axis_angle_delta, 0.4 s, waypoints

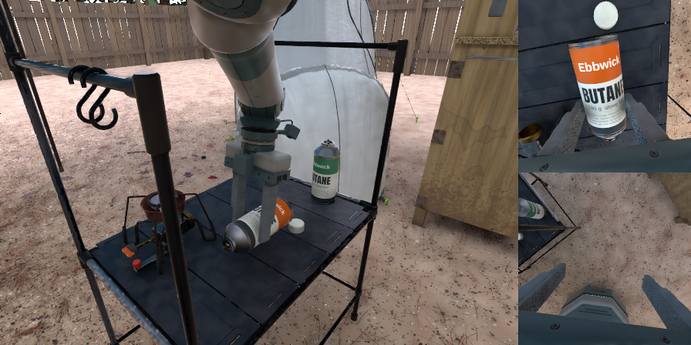R 718 14 447, 0 0 -100, 0 -100 0, 128. L 623 546 60, -14 11 -98, -73 -69 3, 64. Camera 125 553 429, 90 -5 -44, -6 -100 -2

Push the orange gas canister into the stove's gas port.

right position: 0.0 0.0 0.0; rotation: 0.75 -0.66 0.00 0.1
left position: 11.6 3.5 1.4; rotation: 0.78 -0.62 -0.05 24.0; gripper: 5.4
